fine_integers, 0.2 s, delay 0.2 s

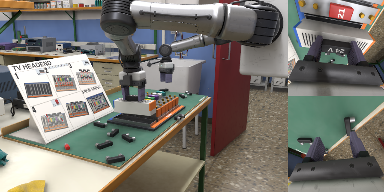R 593 -422 86, -6 9 -99, 75 -66 -10, 62. L 488 138 127, -5 0 -100, -100 0 5, 60. Base. Camera -74 1098 417, 46 -85 -25, -88 -47 -1
59346,-42235,8595,-27694,-12459,319,6186,48775,13789,12690,21957,-21895,-578,5959,0,0,0

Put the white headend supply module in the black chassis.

61881,-44775,5165,-28018,-14124,57,6186,48796,13923,10980,21980,-21891,-570,4900,4,-13,5
